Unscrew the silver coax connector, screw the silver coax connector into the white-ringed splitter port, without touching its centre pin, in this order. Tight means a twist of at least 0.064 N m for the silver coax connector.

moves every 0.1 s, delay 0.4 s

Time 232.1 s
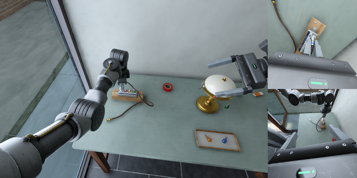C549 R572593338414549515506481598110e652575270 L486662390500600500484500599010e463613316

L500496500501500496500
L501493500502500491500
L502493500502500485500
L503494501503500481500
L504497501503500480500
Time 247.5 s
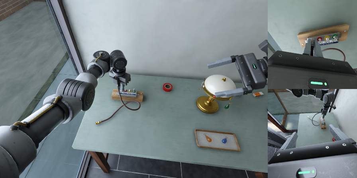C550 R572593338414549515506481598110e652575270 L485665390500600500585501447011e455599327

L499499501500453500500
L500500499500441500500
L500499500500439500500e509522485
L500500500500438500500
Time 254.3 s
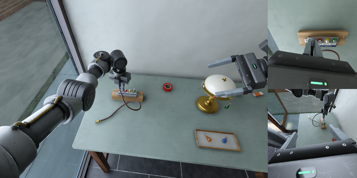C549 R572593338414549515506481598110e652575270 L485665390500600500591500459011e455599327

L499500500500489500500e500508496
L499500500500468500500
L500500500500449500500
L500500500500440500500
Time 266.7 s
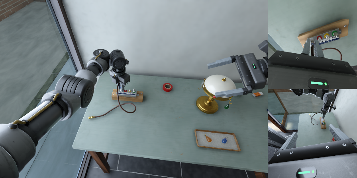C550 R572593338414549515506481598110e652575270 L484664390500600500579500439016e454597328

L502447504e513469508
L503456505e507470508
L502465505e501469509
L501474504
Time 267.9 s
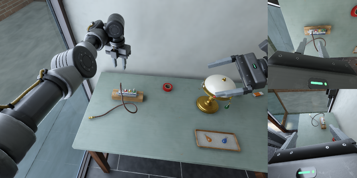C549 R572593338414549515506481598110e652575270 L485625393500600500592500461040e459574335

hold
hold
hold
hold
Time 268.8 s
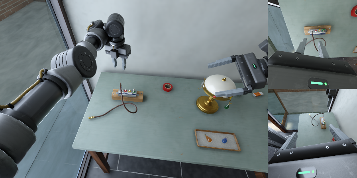C549 R572593338414549515506481598110e652575270 L485625393500600500592500461040e459574335

hold
hold
hold
hold
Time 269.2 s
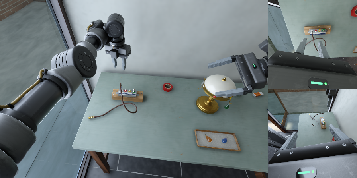C549 R572593338414549515506481598110e652575270 L485625393500600500592500461040e459574335

hold
hold
hold
hold
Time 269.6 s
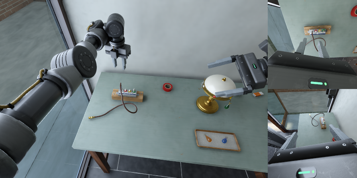C549 R572593338414549515506481598110e652575270 L485625393500600500592500461040e459574335

done
